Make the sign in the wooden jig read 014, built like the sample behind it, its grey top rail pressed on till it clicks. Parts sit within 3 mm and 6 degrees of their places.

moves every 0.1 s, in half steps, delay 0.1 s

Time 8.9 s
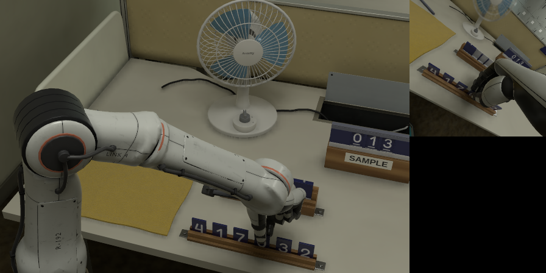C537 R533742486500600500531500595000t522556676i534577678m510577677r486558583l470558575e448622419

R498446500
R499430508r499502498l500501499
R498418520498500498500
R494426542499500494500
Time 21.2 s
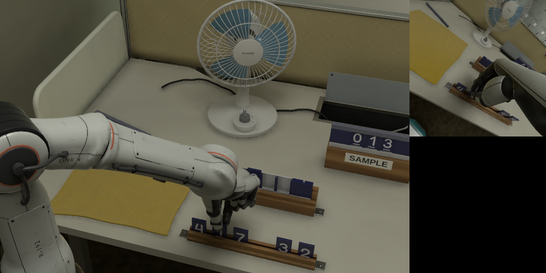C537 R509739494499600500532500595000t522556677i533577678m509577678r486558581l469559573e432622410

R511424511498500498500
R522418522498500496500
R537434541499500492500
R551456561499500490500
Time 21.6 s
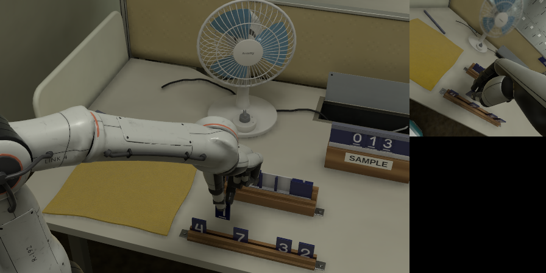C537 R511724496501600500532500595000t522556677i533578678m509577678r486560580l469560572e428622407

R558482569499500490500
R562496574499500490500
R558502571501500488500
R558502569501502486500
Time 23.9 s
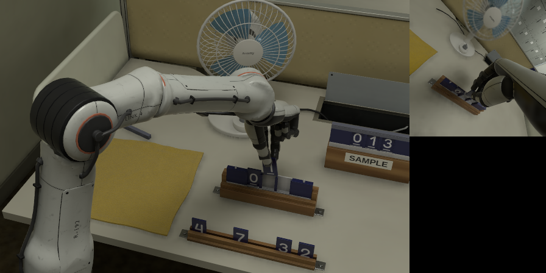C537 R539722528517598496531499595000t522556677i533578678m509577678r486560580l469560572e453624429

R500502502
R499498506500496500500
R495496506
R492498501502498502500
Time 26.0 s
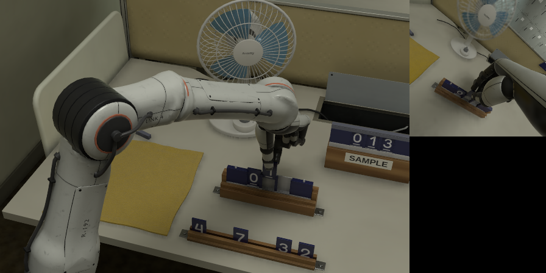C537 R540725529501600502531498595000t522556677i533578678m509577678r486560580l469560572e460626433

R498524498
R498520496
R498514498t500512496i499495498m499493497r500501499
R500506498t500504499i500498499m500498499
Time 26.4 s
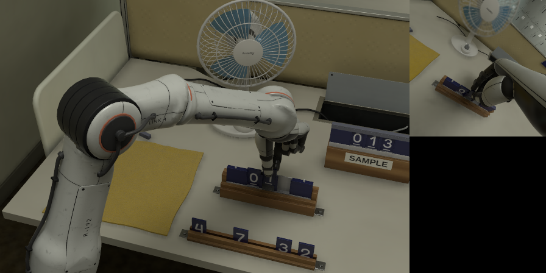C537 R540730529501600501531498595000t522556677i533578678m509577678r486560580l469560572e461627434

Rt500499500i500501500m500501500r500499500
Rt500499500i500501500m500501500r500499500
Rt500498500i500502500m500502500
Rt500498500i500503500m500502500
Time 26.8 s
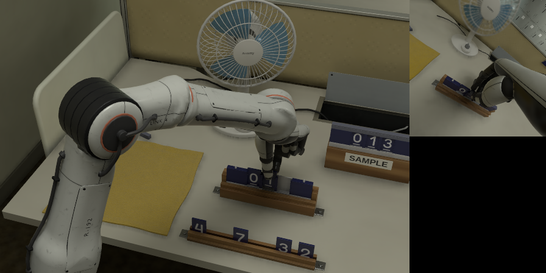C537 R540731529501600501531498595004t521554677i534579678m509578679r486560580l469560572e462627434

Rt500495499i500506500m500506499r500500502l500499502
Rt500494499i500506500m500507499r500499505
Rt500495500i500503500l500498505
Ri500501500m500502500r500498509l501497508
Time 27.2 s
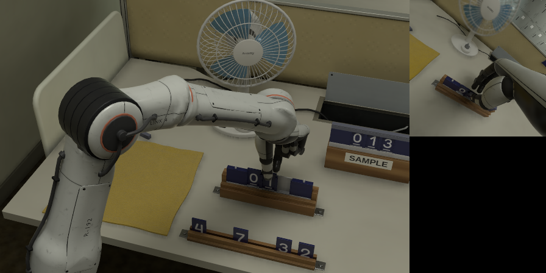C537 R540731529501600501531498595014t521549676i534585678m509584678r486559582l468559574e462627434

hold
Rr500499506l501501504
Rr500500503l501500502
Rr500500503l501500502
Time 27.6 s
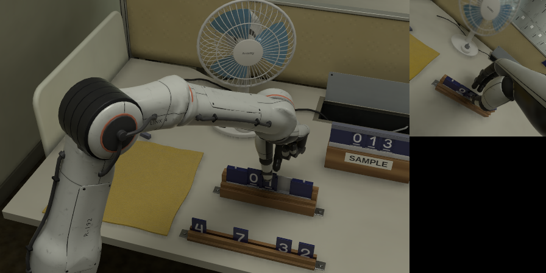C537 R540731529501600501531498595018t521546677i534586678m509586678r486557591l469556582e462627434

hold
R498496498t500501500l500499501
R498484498l500499501
R498470498
R491456493
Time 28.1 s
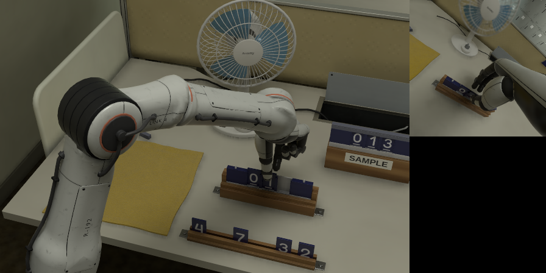C537 R540731528501600501531498595018t521547677i534586678m509586678r486557594l470556584e461627434

R479454484
R457472466498500500500
R434500452
R423516445
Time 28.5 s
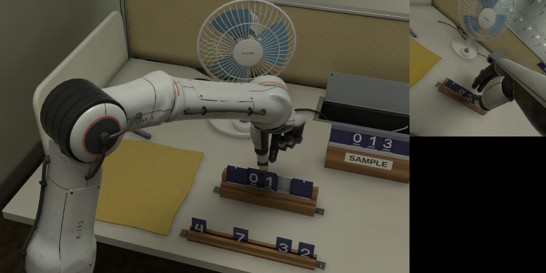C537 R536722525501600501532498595017t521547677i534586678m509586678r486557594l469555585e455624429

R423520443
R425520443
R423520443498500504500
R427520445
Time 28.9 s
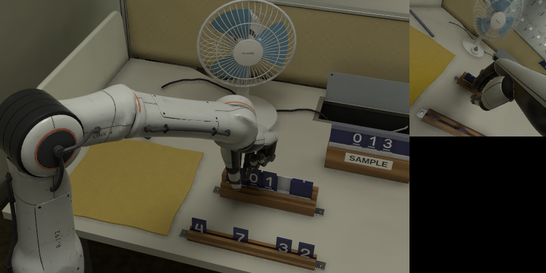C537 R519726513502600502532498595017t521547677i534586678m509586678r486557594l469555585e441621417

R428522448
R440518455498498502500
R449514461
R464510473
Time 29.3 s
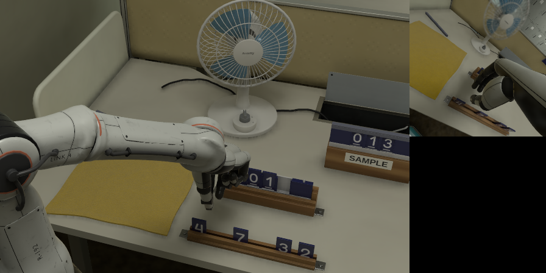C537 R505730503501600501532499595017t521547677i534586678m509586678r486557594l469555585e429622406

R476508482
R487504491
R496500498498500502500
hold
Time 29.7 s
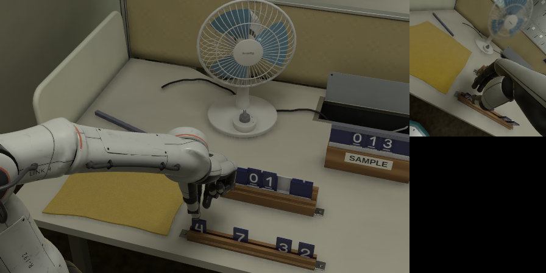C537 R497732498501600501531499595017t521547677i534586678m509586678r486557594l470555585e424624401

hold
R502500498
hold
hold
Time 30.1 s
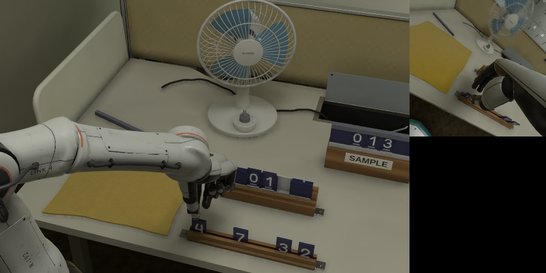C537 R497733498500600500531500595017t521547677i534586678m509586678r486557594l470555585e424623401

hold
R500512500
R500526500
R500536500
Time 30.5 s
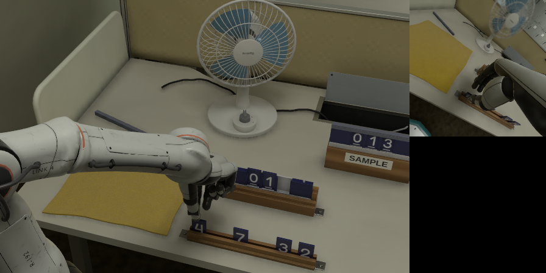C537 R497734498500600500531500595017t521547677i534586678m509586678r486557594l470555585e425623402

R500538500
R500530500
R502516500
R500506500
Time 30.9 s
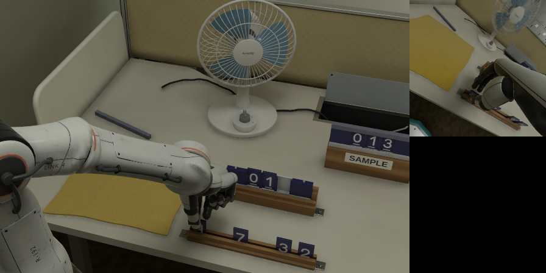C537 R497741498500600500531500595017t521547677i534586678m509586678r486557594l470555585e429622405

hold
hold
Rt500503500i500498500m500497500
Rt500506500i500496500m500495500
Ri500495500m500495500
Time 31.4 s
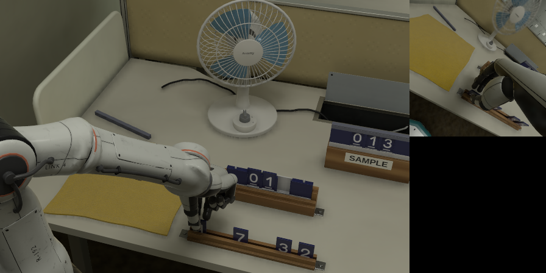C537 R497742498500600500531500595017t521548677i534586678m509586678r486557594l470555585e429622406

Rt500505500i500495500m500495500
Rt500505500i500495500m500495500
Rt500505500i500495500m500495500
Rt500501500i500499500m500499500
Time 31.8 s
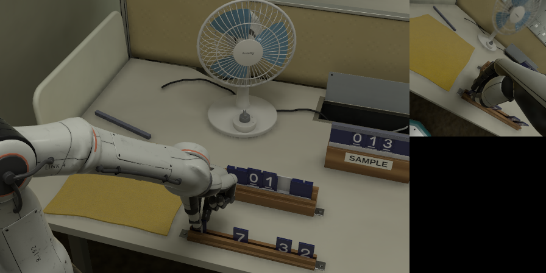C537 R497742498500600500531500595004t521554677i534580678m509579678r486557594l470555585e429622406

Rt500507497i499498499m499497498r500500498l501500499
Rt501513495i498496498m499495497r500500496l501501496
Rt502516494i498493497m499493496r500500496
Rr500500496l501501496
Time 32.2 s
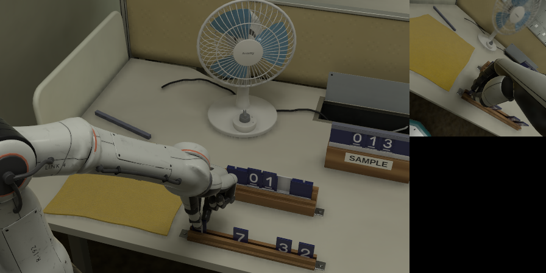C537 R497742498500600500531500595001t521556677i533578678m509578678r486557592l470556583e429622406

Rr500500496l501501497
Rr500500496l501501497
Rt501514495r500501496l500501497
Rr500501496l500500497
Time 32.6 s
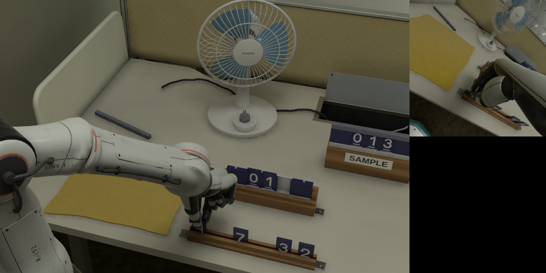C537 R497742498500600500531500595000t521557676i533578678m508578678r486557587l470557578e429622406

R500496498r499501496l500501497
R500486498
R502470500r499501497l500501498
R502452500
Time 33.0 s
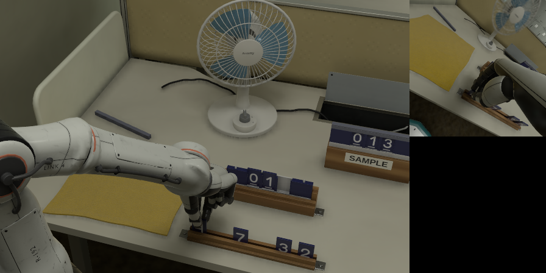C537 R497741498500600500531500595000t521556676i533578678m508578677r486558582l470558574e428622405

R502438500r500502498l500501498
R513422507
R531418515498500498500
R554436527498500496500r499502499
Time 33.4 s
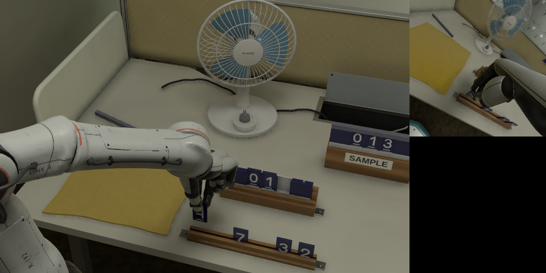C537 R499728499500600501531499595000t521556676i533578678m508577677r486560580l469560572e424624401

R571460538499498494500
R580482545499498492500
R586494548499500490500
R584502546499500488500
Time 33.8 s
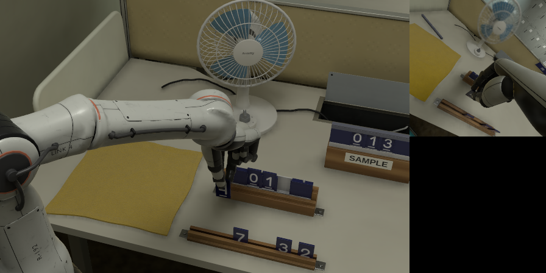C537 R513718506505600499531499595000t521556676i533578678m508577677r485561579l469560572e432622409

R584502546501500488500
R584502546501500488500
R583502543501500488500
R569502538501500490500
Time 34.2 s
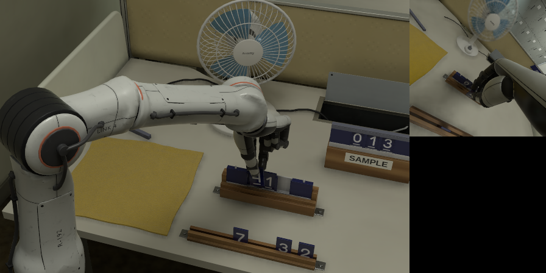C537 R532718516512599497530499595000t521556676i533578678m508577677r485561579l469560572e446622421

R555500531503500490500
R540498522
R529498513502500496500
R513498507
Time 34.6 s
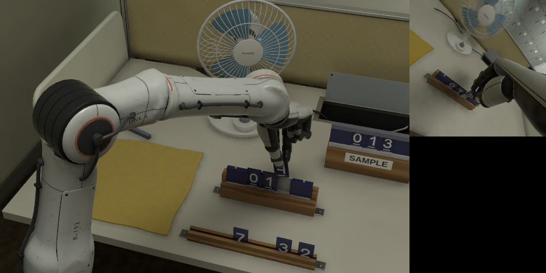C537 R545718523516599497530498595000t521556676i533578678m508577677r485561579l469560572e455624429

hold
hold
hold
R500498498
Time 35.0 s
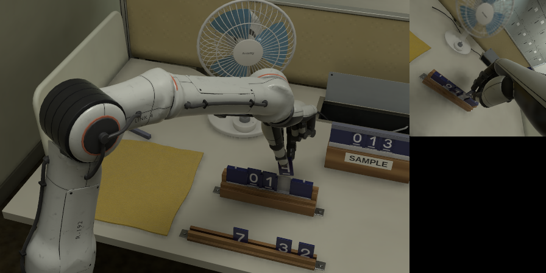C537 R547718524517598498530497595000t521556676i533578678m508577677r485561579l469560572e456624430

hold
hold
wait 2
R500506502498502502500
R502512504
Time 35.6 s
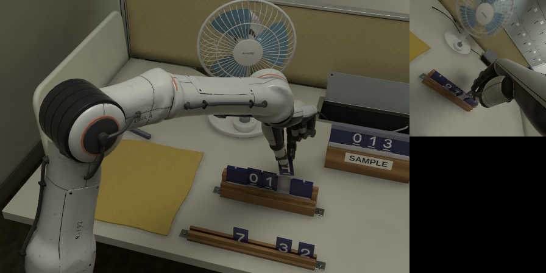C537 R548718524517598498530497595000t521556676i533578678m508577677r485561579l469560572e456624430

R500514504
R500512500
R500510500
R500506500500498500500
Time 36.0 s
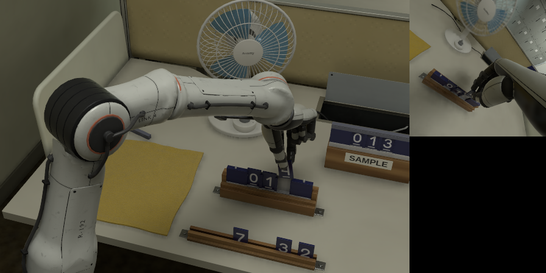C537 R548722525516599497531498595000t521556676i533578678m508577677r485561579l469560572e457625431

R500502502
R500498504500498500500
R493498505
R492498503500498502500
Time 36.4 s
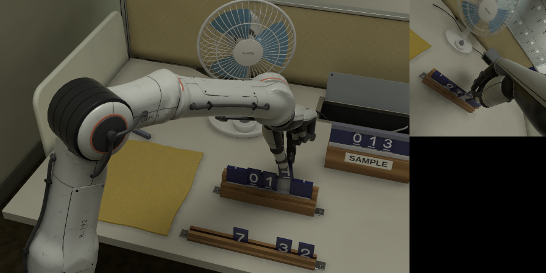C537 R548723526516599497529498596000t521556676i533578678m508577677r485561579l469560572e458625432

R498498500503498508500
R506500497505500514500
R510504495505500516500
R510504495507500517500
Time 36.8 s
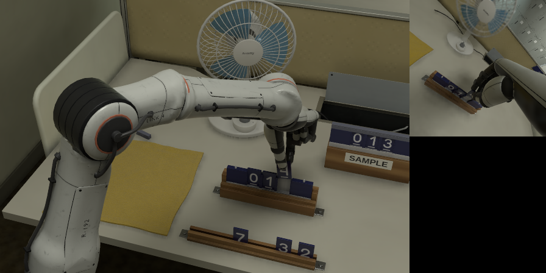C537 R548723527509600498529499596000t521556676i533578678m508577677r485561579l469560572e460626433

R509506493507502515500
R507506493503504510500t500513495i499492497
R502504496501502506500
hold
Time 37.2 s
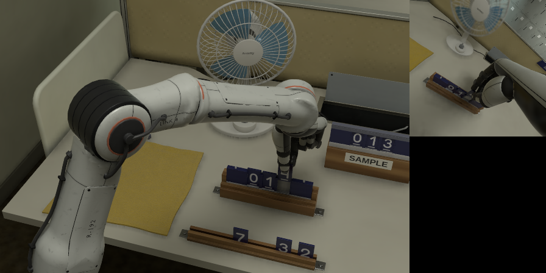C537 R549725526500600502530499595000t521556676i534577678m508577677r485561579l469560572e465628434

R500498498
hold
hold
hold
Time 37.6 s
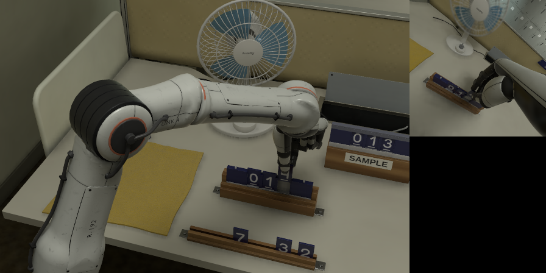C537 R549725526499600502530498595000t521556676i534577677m508577677r485561579l469560572e465628434

R498508498500502500500
R498518498
R498524498500502500500
R500524498
R500518498
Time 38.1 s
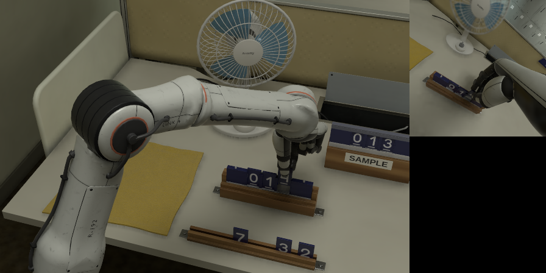C537 R549728526499600502531499595000t521556676i534577677m508577677r485561579l469560572e466628435

R500512496t501511497i499495498m500495498
Rt500504499i500498499m500498499
R498500498t500499500i500501500m500501500l500500501
Rt500499500i500501500m500501500l500500501
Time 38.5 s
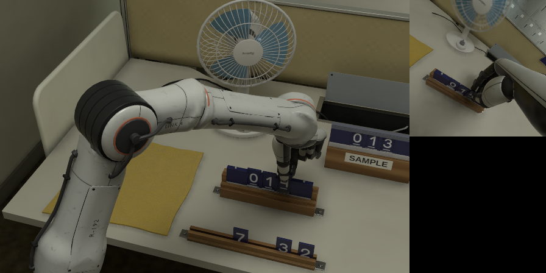C537 R549731525499600502531498595001t521555676i534577677m509578678r485561579l469560572e467629435

Rt500498500i500502500m500502500l501500500
Rt500498500i500503500m500502500l501500500
Rt500495500i500506500m500506500r500499502l501499501
Rt500494500i500506500m500506500r500500505l500499502
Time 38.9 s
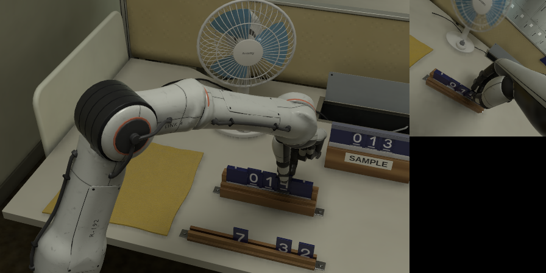C537 R549731525499600502531498595006t521553676i534580677m509580678r485561579l469560572e467629435

Rr500498505l501498504
Rr500497509l501497508
Rt501499500l501499504
Rr500501505l501500502
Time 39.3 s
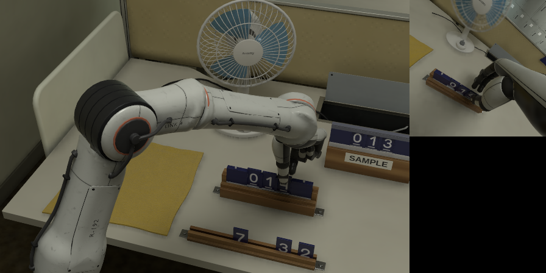C537 R549731525499600502531498595017t521547676i534586677m509586678r485558586l469557578e467629435

Rr500500503l501500502
Rr500500503
Rl500500502
R498496500t500497500i500503500m500503500r500499501l500500502
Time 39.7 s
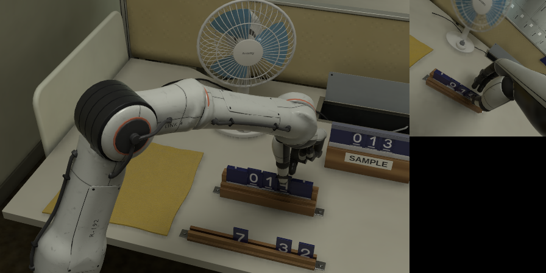C537 R549731525499600502531498595018t521547676i534586677m509586678r486558592l469556581e467629435

R498484500
R498468500l501499502
R492454505t500499500m500501500
R479448514
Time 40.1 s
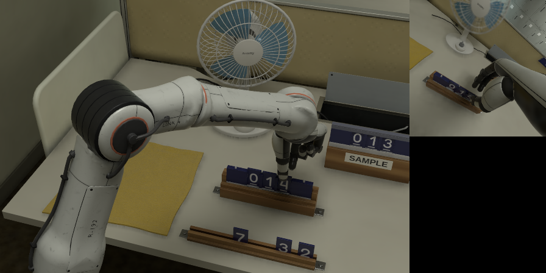C537 R549727526499600502531498595024t521544676i534589677m509589678r486557594l470556584e466628435

R451464534
R427486552
R416500561500502498500
R418502561500506498500
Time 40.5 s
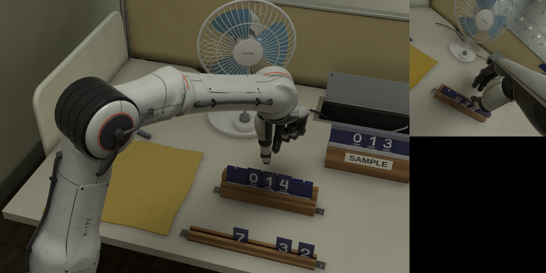C537 R537721535500600502532498595024t521544676i534589677m509589678r486557594l470555584e460626434

R416502561500508500500
R418502561500506500500
R418502561502506500500
R416502561502508500500
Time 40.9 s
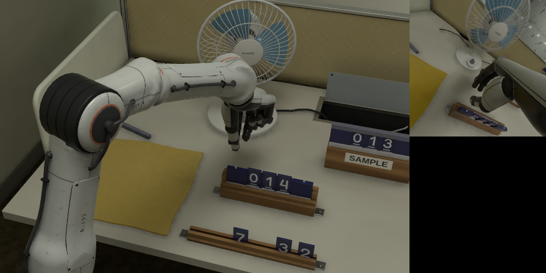C537 R520722549500600501537499593024t521544676i534589677m509589678r486557594l470555584e455626436

R419504559502508500500
R417504559502506500500
R416502561502506498500
R418500561502508498500
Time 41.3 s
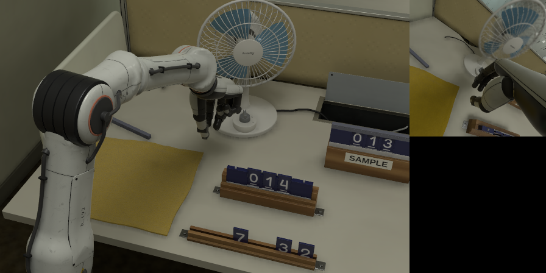C537 R501723563501600502542498591024t521544676i534589677m509589678r486557594l470555584e451626440

R418502561502508500500
R419504559500508500500
R419502559502506500500
R419502559502506500500
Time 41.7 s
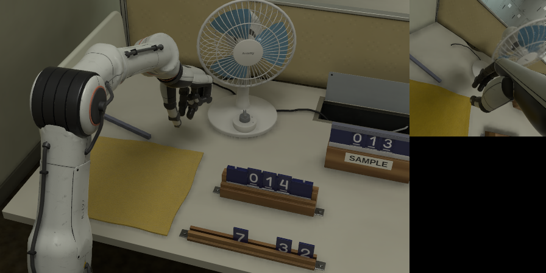C537 R484724577501600502547498588024t521544676i534589677m509589678r486557594l470555584e447628448

R419502559502508500500
R418502561502508500500
R418502561502506500500
R419504559502506500500
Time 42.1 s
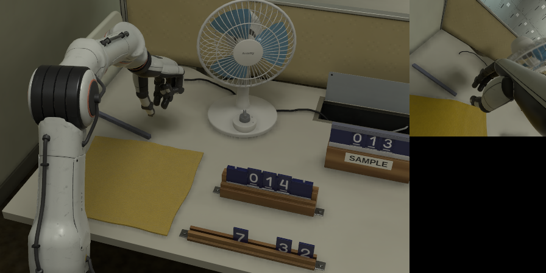C537 R466725591501600502552498585024t521544676i534589677m509589678r486557594l470555584e443633458

R419504559502506500500
R419506559502506500500
R429522554502506498500
R440542543502506498500
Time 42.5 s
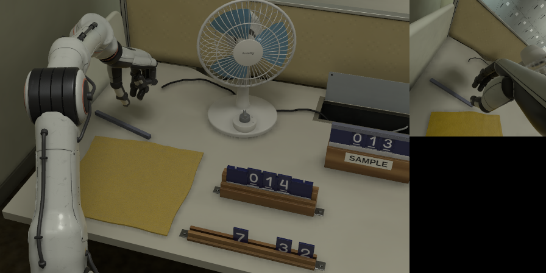C537 R450726603502600502556498583024t521544676i534589677m509589678r486557594l470555584e436641470

R462556527502504500500
R485558509
R500546500
R502530498
